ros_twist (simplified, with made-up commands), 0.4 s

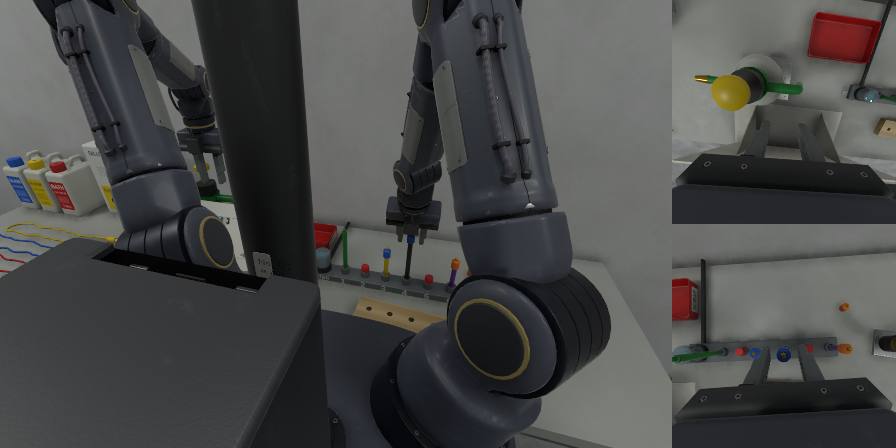R 478 -62 164, 40 1 -92, 3 -100 0, 39. L 443 437 281, 0 0 -100, 4 -100 0, 39. Base. Camera -207 -102 613, 81 27 -52, 30 -95 -3

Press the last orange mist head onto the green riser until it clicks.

right_twist: {linear: {x: 0.042, y: -0.064, z: 0.111}, angular: {x: 0.00, y: 0.14, z: -0.01}}
right_gripper: {position: 0.039}
left_twist: {linear: {x: -0.001, y: 0.000, z: 0.000}, angular: {x: 0.00, y: 0.00, z: 0.00}}
left_gripper: {position: 0.039}
cmd_vel: {linear: {x: 0.000, y: 0.000}, angular: {z: 0.000}}
